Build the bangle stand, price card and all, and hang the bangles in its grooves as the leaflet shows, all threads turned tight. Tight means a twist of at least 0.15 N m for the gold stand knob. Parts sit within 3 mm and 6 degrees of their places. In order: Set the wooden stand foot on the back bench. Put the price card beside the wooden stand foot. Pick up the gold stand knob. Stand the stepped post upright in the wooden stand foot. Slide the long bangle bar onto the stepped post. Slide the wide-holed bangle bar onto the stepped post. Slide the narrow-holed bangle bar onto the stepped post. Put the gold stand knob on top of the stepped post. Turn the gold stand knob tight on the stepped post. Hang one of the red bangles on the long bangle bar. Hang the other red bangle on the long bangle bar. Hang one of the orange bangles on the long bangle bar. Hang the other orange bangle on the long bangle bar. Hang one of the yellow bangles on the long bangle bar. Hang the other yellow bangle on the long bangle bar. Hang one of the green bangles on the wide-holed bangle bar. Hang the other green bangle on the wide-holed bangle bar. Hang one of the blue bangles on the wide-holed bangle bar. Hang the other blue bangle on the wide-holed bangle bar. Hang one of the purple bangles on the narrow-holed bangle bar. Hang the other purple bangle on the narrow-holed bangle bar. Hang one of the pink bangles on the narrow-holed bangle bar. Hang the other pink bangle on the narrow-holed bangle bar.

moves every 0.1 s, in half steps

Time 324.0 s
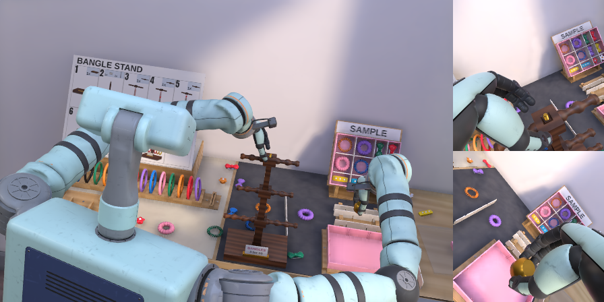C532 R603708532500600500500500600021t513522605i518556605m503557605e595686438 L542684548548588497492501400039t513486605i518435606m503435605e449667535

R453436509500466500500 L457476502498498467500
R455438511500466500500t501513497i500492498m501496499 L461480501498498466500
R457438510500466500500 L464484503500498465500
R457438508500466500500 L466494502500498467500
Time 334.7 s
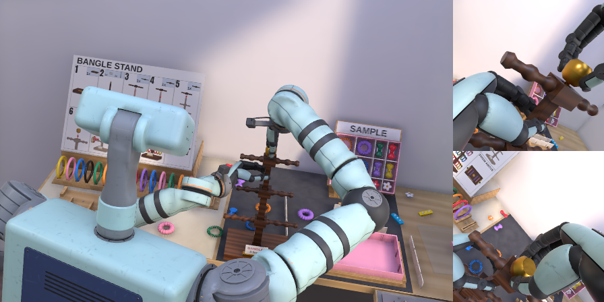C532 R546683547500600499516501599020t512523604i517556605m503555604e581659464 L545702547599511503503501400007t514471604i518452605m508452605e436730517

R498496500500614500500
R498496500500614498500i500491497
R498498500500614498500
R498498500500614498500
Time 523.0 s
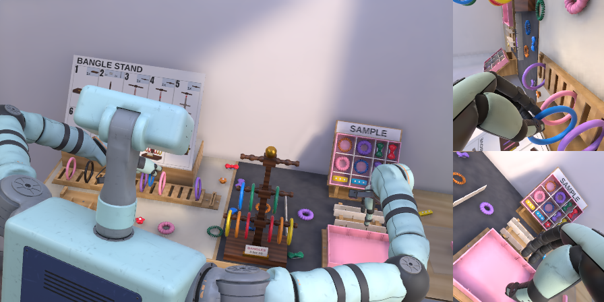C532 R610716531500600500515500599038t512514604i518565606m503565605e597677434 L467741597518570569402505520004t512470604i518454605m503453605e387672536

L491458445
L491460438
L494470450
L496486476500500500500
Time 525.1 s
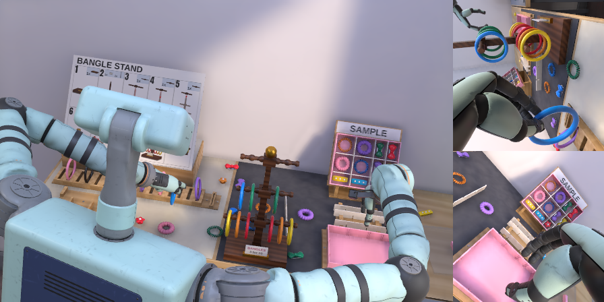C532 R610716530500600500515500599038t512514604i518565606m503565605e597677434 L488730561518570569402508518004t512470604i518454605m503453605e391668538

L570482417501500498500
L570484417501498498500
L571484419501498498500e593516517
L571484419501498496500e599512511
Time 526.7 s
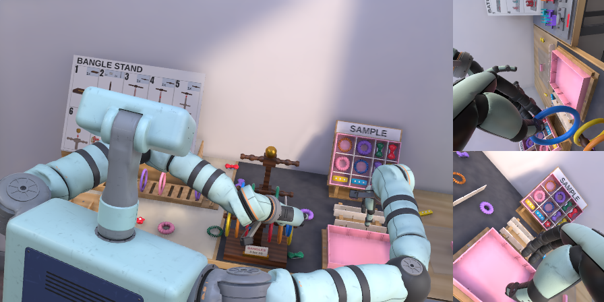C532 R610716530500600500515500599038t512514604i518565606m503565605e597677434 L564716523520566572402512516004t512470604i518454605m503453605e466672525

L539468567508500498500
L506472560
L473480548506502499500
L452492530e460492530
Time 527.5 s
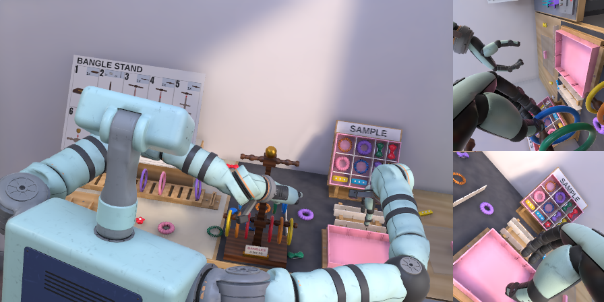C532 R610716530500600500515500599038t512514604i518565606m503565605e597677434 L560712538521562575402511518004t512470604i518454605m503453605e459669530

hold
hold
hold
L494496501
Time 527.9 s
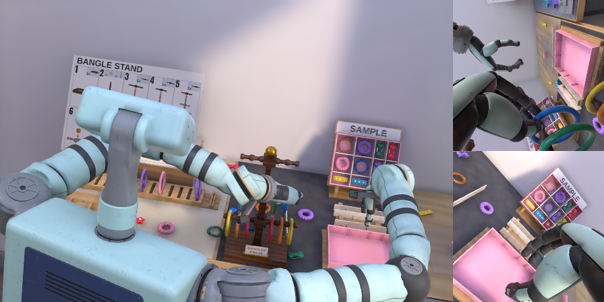C532 R610716530500600500515500599038t512514604i518565606m503565605e597677434 L560712538521562575402511517004t512470604i518454605m503453605e459669530

L494496501
L496498501
hold
hold
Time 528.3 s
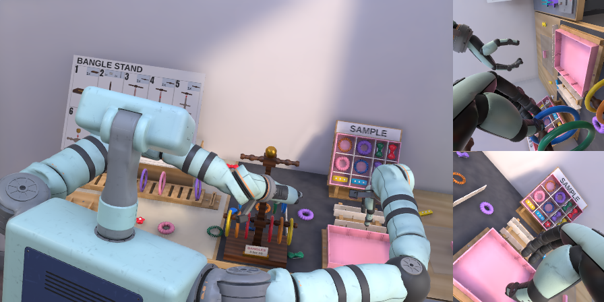C532 R610716530500600500515500599038t512514604i518565606m503565605e597677434 L560712538521562575402511517004t512470604i518454605m503453605e459669530

hold
L498498499500492500500
L500500498500488498500
L500502498500492498500
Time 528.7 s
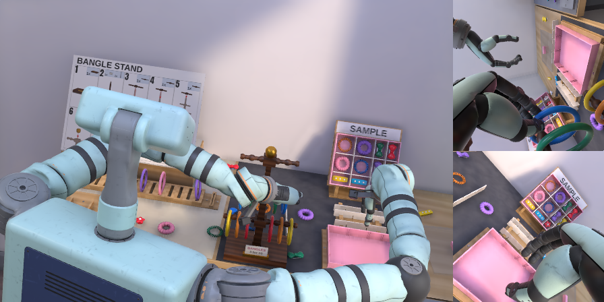C532 R610716530500600500515500599038t512514604i518565606m503565605e597677434 L560713538517563576401512512004t512470604i518454605m503453605e460670529

L498504499t501495498i499505498
Lt500498500i500502500m500501500
Lt500501500i500499500m500499500
Lt500501500i500498500m500498500
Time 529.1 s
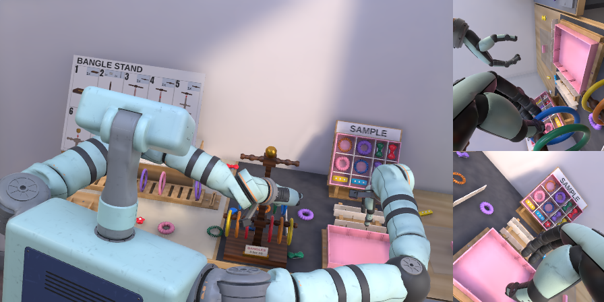C532 R610716530500600500515500599038t512514604i518565606m503565605e597677434 L560714538516563576401512512006t512471605i518453606m503452605e460671529

Lt500502500i500498500m500497500
Lt500502500i500497500m500497500
hold
Li500497500
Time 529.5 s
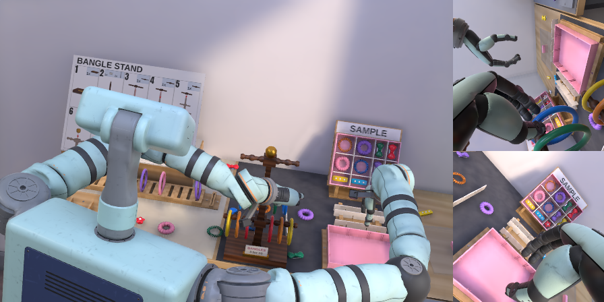C532 R610716530500600500515500599038t512514604i518565606m503565605e597677434 L560714538516563576401512512011t512473605i518450606m503449605e460671529

hold
Lt501500500
hold
hold
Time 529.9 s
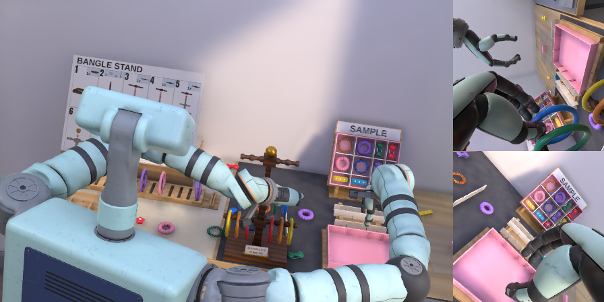C532 R610716530500600500515500599038t512514604i518565606m503565605e597677434 L560714538516563576401512512012t513473605i518448606m503449605e460671529

hold
L498496499
hold
hold
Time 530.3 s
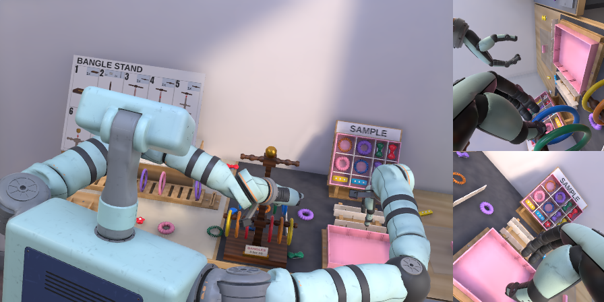C532 R610716530500600500515500599038t512514604i518565606m503565605e597677434 L560714538516563576401512512012t513473605i518448606m503449605e460671529

hold
L497502495510498508500
L496508493518496514500
L497504495513498509500
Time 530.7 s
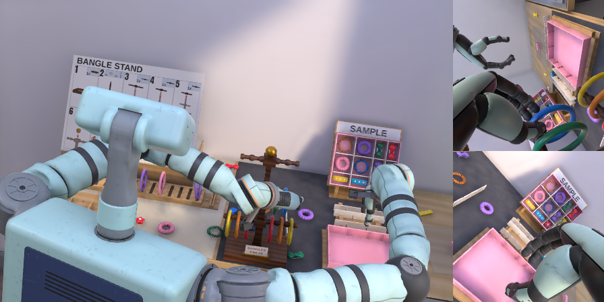C532 R610716530500600500515500599038t512514604i518565606m503565605e597677434 L560715537512557581401505511012t513473605i518448606m503449605e463671527

L497498497
hold
Lt500496500i499504500m500503500
Lt500494500i499506500m500505500
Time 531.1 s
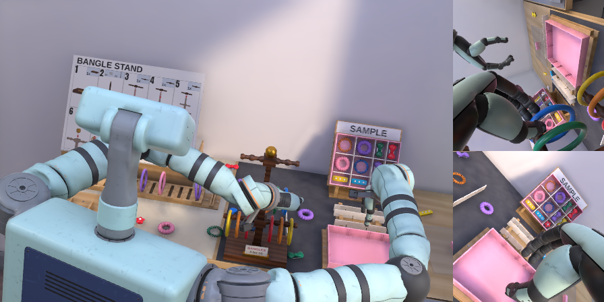C532 R610716530500600500515500599038t512514604i518565606m503565605e597677434 L559715538511557581401504511009t513471605i518450606m503450605e463671527

Lt500494500i500507500m500505500
Li500507499m500505500
Lt500496498i500504498m500501499
Lt501491496i499505497m500501498
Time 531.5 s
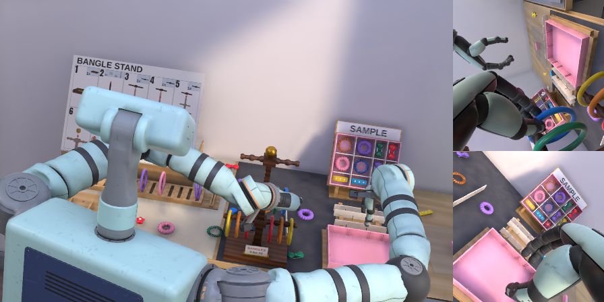C532 R610716530500600500515500599038t512514604i518565606m503565605e597677434 L560715537511557581401504511005t513471605i518454606m503453605e463671527

hold
Lt501491497
L498494499m500502499
L498490499
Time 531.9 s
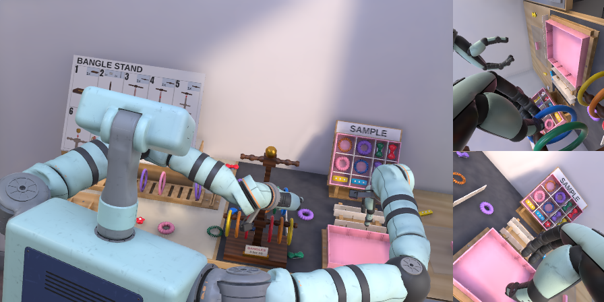C532 R610716530500600500515500599038t512514604i518565606m503565605e597677434 L560715537511557581401504511004t513469604i517453605m503452605e463671527

L498488499
L496490499500508500500
L496492499500514500500
L496494499500510500500
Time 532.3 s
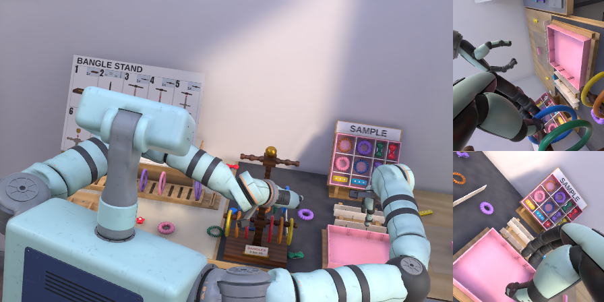C532 R610716530500600500515500599038t512514604i518565606m503565605e597677434 L560713537516557581401504516004t513469604i517453605m503452605e461670528

L496496499
hold
hold
L496498499499504494500
L494500499499506488500
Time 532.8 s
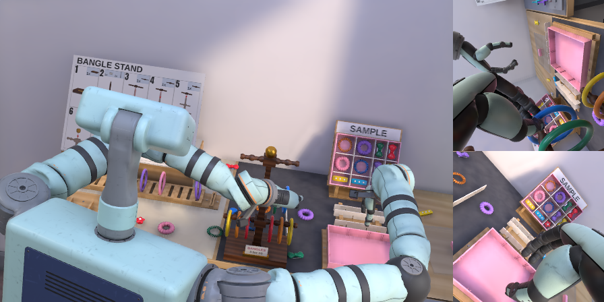C532 R610716530500600500515500599038t512514604i518565606m503565605e597677434 L560713537519557580402506519004t513469604i517453605m503452605e460670529

L494504499500504492500
L498504499t500495499i500504499
Lt500498500i500501500m500501500
L498498499t500501500i500499500m500499500
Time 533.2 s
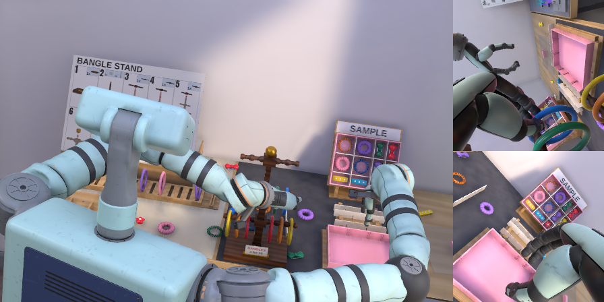C532 R610716530500600500515500599038t512514604i518565606m503565605e597677434 L559715537522556580403509520005t513469605i518452606m503452605e459672530

Li500499500m500498500
Lt500502500i500498500m500498500
Lm500498500
hold
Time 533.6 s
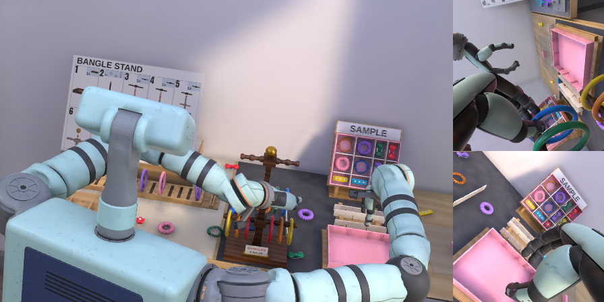C532 R610716530500600500515500599038t512514604i518565606m503565605e597677434 L559715538522556580403509520009t512471605i518450606m503450605e459672530

Li500498500
hold
Lt500501500
hold
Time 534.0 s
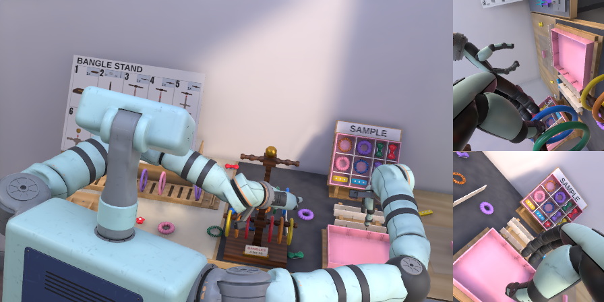C532 R610716530500600500515500599038t512514604i518565606m503565605e597677434 L559715538522556580403509520010t512472605i518449606m503449605e459672530

hold
hold
L494480477e501488498
L485468456m500499501e501476498
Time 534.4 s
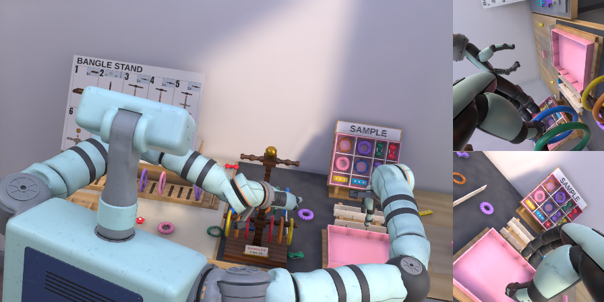C532 R610716530500600500515500599038t512514604i518565606m503565605e597677434 L559713536522556580403509521011t512472605i518448606m503449605e459671530

L451476469498502500500
L418490491496502501500m500499500
L399502506495502503500
L394508513493502504500e413492533
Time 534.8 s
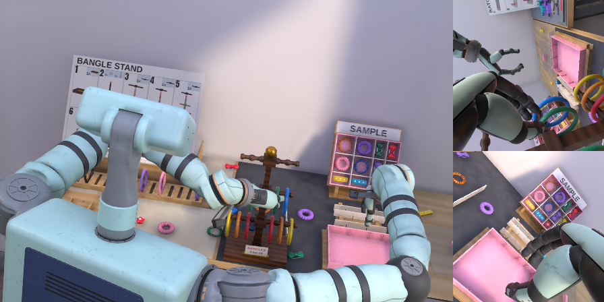C532 R610716530500600500515500599038t512514604i518565606m503565605e597677434 L544711532523558578403509522012t512472605i518448606m503448605e447668536

L396512519495500503500e410494528
L398514523495500503500e407498523
L405518533495500503500
L411522548495500503500
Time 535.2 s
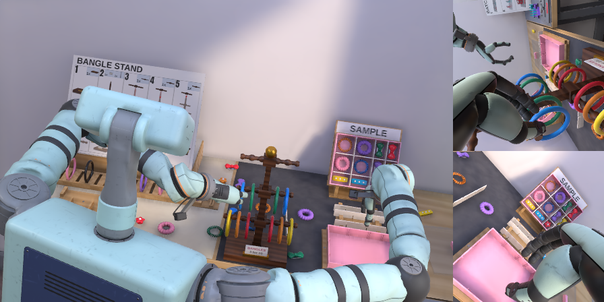C532 R610716530500600500515500599038t512514604i518565606m503565605e597677434 L523714538523562575403508523012t512472605i518448606m503448605e426667541

L413526558
L416526562496500501500
L421526563496500501500e413502490
L423526562496500501500e422498486
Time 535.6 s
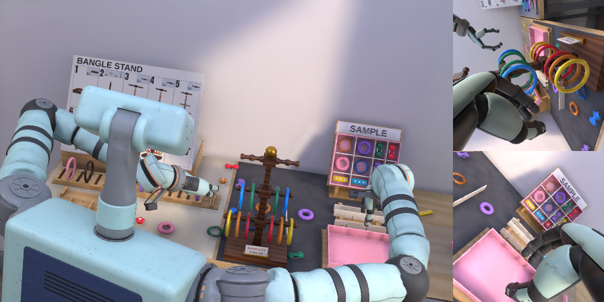C532 R610716530500600500515500599038t512514604i518565606m503565605e597677434 L505721552523564573403508523012t512472605i518448606m503448605e405669541

L423526562496500501500e428500483
L423526562496500501500
L423526562496502499500
L421526563496502499500
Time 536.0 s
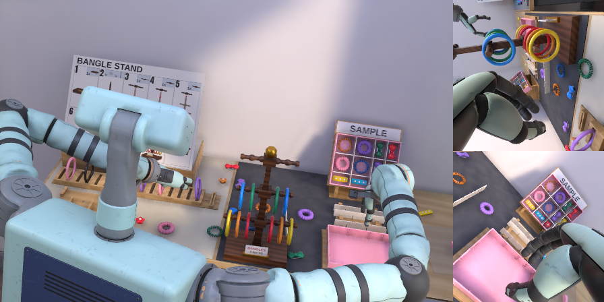C532 R610716530500600500515500599038t512514604i518565606m503565605e597677434 L488727566523566571403509524012t512472605i518448606m503448605e388669537

L421524563496500501500
L423526562496500501500
L424526562496500501500
L424526562
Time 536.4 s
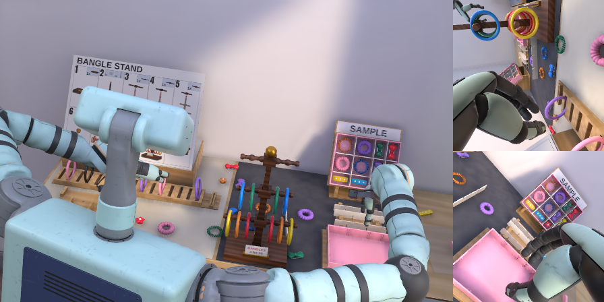C532 R610716530500600500515500599038t512514604i518565606m503565605e597677434 L471734580523569569403509524012t512472605i518448606m503448605e379669532

L426528561498500500500
L435530561496500499500
L461538553
L488540542
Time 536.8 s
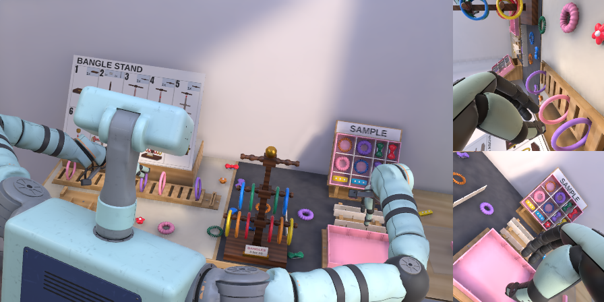C532 R609715530500600500515500599038t512514604i518565606m503565605e597677434 L458741594524570567404510524012t512472605i518448606m503448605e377674531

L499524523
hold
hold
L499496496
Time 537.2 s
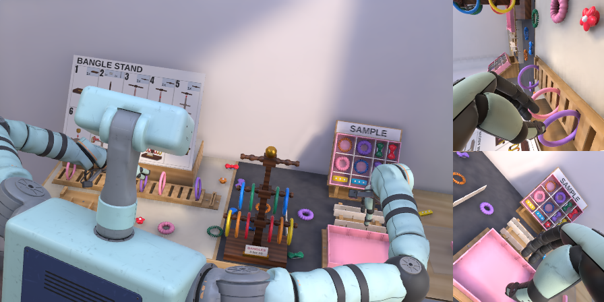C532 R610716530500600500515500599038t512514604i518565606m503565605e597677434 L458745597524570567403510524012t512472605i518448606m503448605e379677533

L500500500
L507514513500500502500
L512524524
L509518518
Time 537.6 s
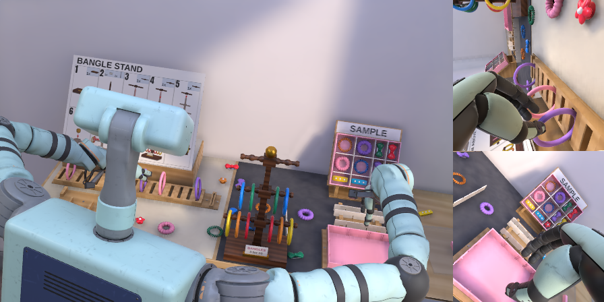C532 R609716530500600500515500599038t512514604i518565606m503565605e597677434 L460748600523570567403509524012t512472605i518448606m503448605e383679534

L502506508
hold
hold
L500498498t500497500i500505500m500503500
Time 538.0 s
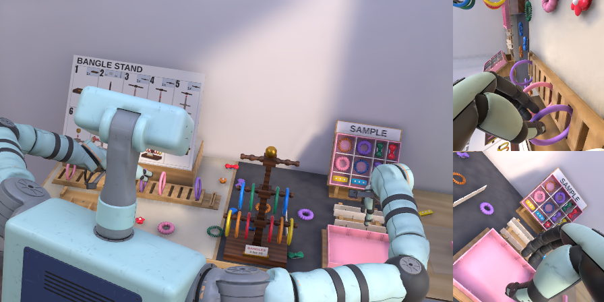C532 R609715530500600500515500599038t512514604i518565606m503565605e597677434 L460749601523570567403509524012t512472605i518448606m503448605e384680535

Lt500494500i500507500m500505500
Li500507499m500505500
Lt500498500i500505499m500505500
Lt501496499m500501500
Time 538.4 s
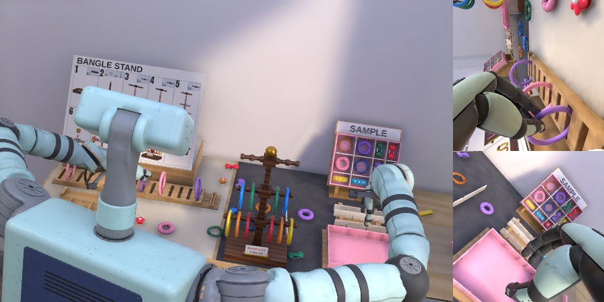C532 R610716530500600500515500599038t512514604i518565606m503565605e597677434 L460750601523570567403509524005t512470605i518453606m503452606e384680535

Lt501491497i500506498m501501499
Lt501490497i499506498
L500496498i499507498
L500494498m500502499
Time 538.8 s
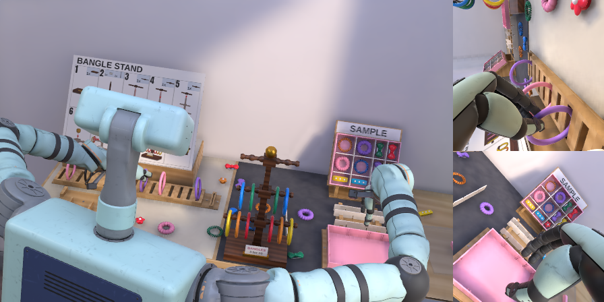C532 R610716530500600500515500599038t512514604i518565606m503565605e597677434 L460750601523570567403509524004t513469605i518453606m504452605e384680535

L499486496
L499478496
L499468496
L498458490
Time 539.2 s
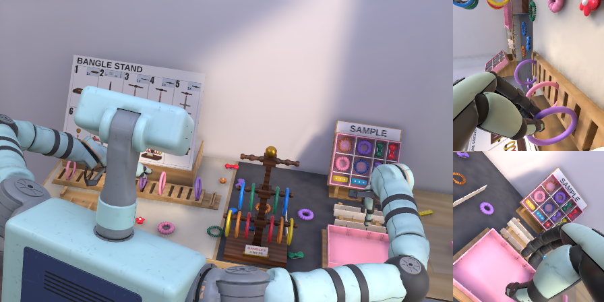C532 R609716530500600500515500599038t512514604i518565606m503565605e597677434 L460747601523570567403509524004t512469605i518453606m504452605e383677535

L497454470
L492456450
L490460441
L492464442
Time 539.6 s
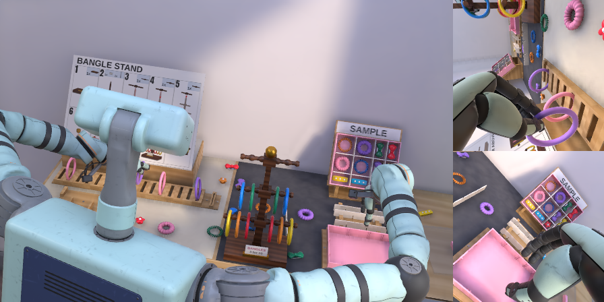C532 R609716530500600500515500599038t512514604i518565606m503565605e597677434 L459737592523570568403509524004t512469605i518454606m504452605e376669531

L495478464500500500500
hold
L500498498
hold
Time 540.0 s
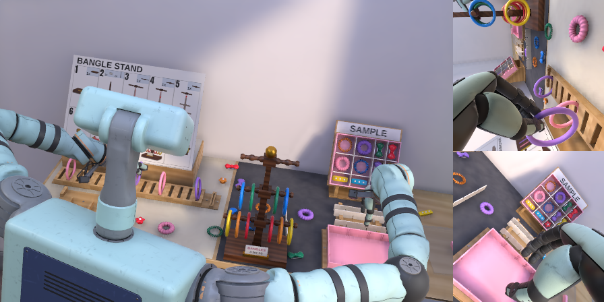C532 R610716530500600500515500599038t512514604i518565606m503565605e597677434 L458734587523570568403509523004t512469605i518454606m504452605e374667529

L502492493502500500500
L528472473505500497500
L554452450511498493500
L565442439513498493500
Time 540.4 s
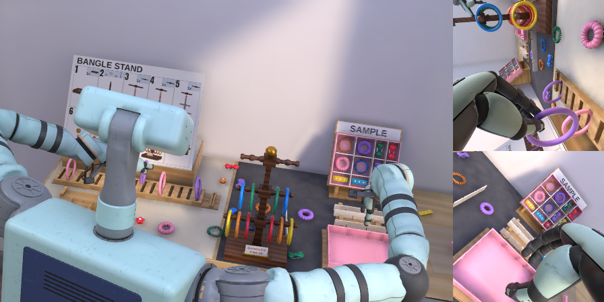C532 R609715530500600500515500599038t512514604i518565606m503565605e597677434 L464729582524567571403510523004t512469605i518454606m504452605e373667528

L567440436513498493500
L567440438513498493500e527494516
L567440438513500493500
L565440439515500492500
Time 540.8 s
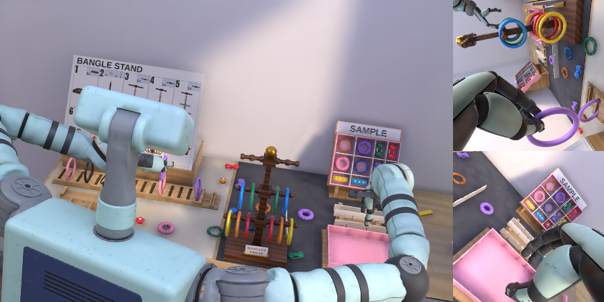C532 R610716530500600500515500599038t512514604i518565606m503565605e597677434 L479716568526558577404513523004t512469605i518454606m504452605e378665531

L565442439512498491500
L570442440513498493500
L573444443513500495500
L575444447512500497500e581484530
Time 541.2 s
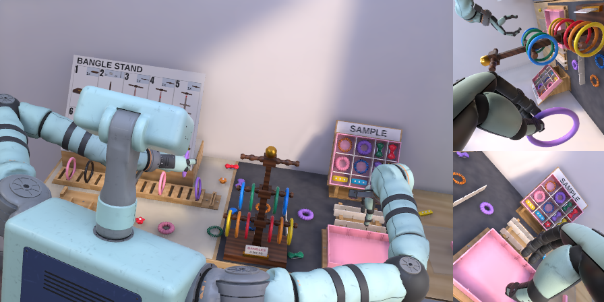C532 R610716530500600500515500599038t512514604i518565606m503565605e597677434 L495703556528549582404516523004t512469605i518454606m504452605e390665537

L576446449510500498500e593480525
L578446448510500498500e597484519
L578450450510500498500e598484513
L577460463508500498500e594486506
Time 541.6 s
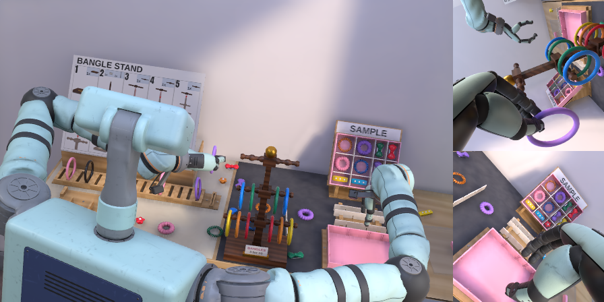C532 R610716530500600500515500599038t512514604i518565606m503565605e597677434 L513692545528543586404515524004t512469605i518454606m504452605e411660541

L578474473506500499500e589494501
L578486481e585500496
L573494486
L562504491
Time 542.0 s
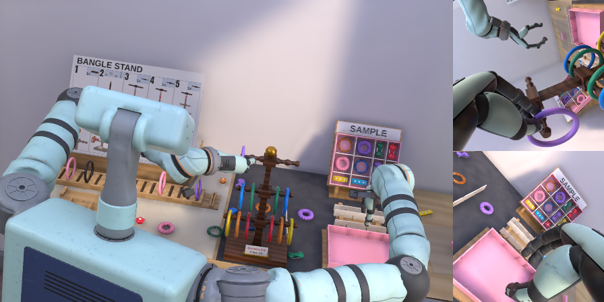C532 R610716530500600500515500599038t512514604i518565606m503565605e597677434 L530689540528541587404515524004t512469605i518454606m504452605e430659540

L550508494
L526504496t503492497
L504500499
hold
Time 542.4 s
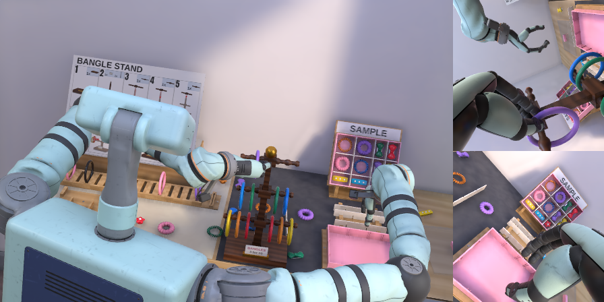C532 R610716530500600500515500599038t512514604i518565606m503565605e597677434 L538690539528541587404515524004t513469605i518454606m504452605e437661538

hold
L494498501500508500500
L493500504500514498500
L494504501500510498500
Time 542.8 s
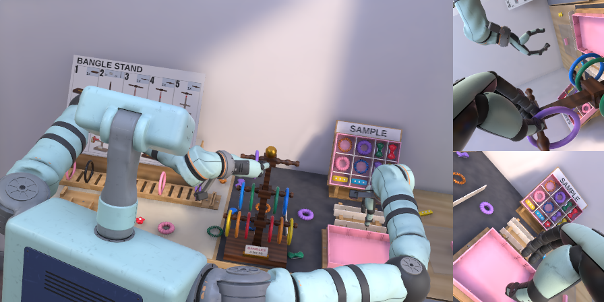C532 R610716530500600500515500599038t512514604i518565606m503565605e597677434 L537691539532541586405515528004t513469604i518454606m504452605e434662539

L496504499t501494498i500505498
Lt500498500i500502500m500501500
L498498499t500501500i500499500m500499500
Lt500501500i500499500m500498500
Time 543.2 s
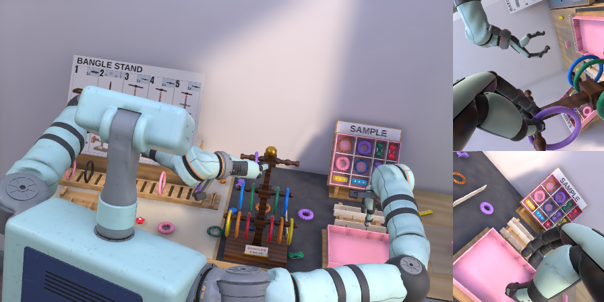C532 R610716530500600500515500599038t512514604i518565606m503565605e597677434 L537692540535541585406516531006t513470605i518452607m504452606e434663539

Lt500502500i500498500m500497500
Lt500502500i500493501m500497500
Lt501504499i500491499m500496500
Lt500504499i500488499
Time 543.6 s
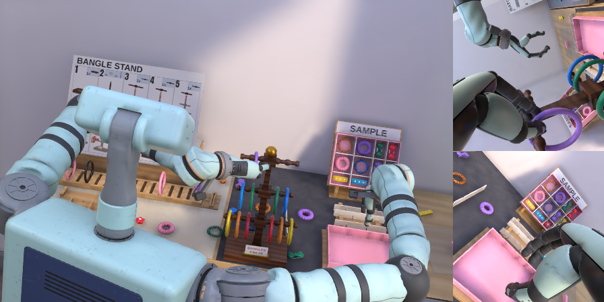C532 R610716530500600500515500599038t512514604i518565606m503565605e597677434 L537692540535541585406516531012t513473605i518450607m504448605e434663540

Lt500501500i500493499m500499500
Li500499499
Li500503499
hold
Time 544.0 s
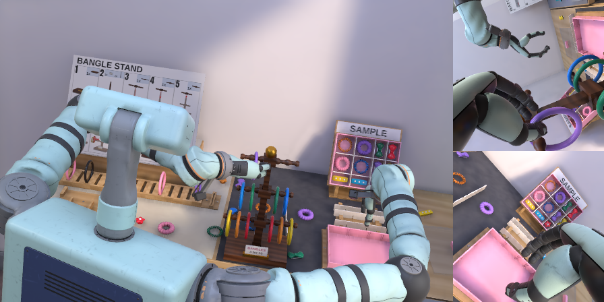C532 R610716530500600500515500599038t512514604i518565606m503565605e597677434 L537692540535541585406516531016t513475605i518445606m504447605e434663539

hold
hold
hold
hold
